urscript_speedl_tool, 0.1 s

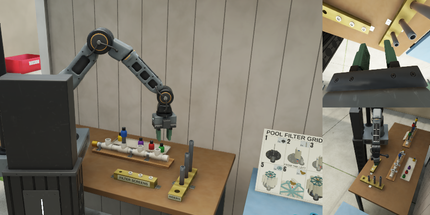R 27 554 1265, 0 100 0, 97 0 24, 34. Base. Camera 774, 1 31 95, 100 -3 0

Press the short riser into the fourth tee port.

speedl(in_tool([-0.188, 0.138, 0.061, 0.01, -0.03, -0.42]), a=5)
rq_move(163)
set_base([0.000, 0.000, 0.00])
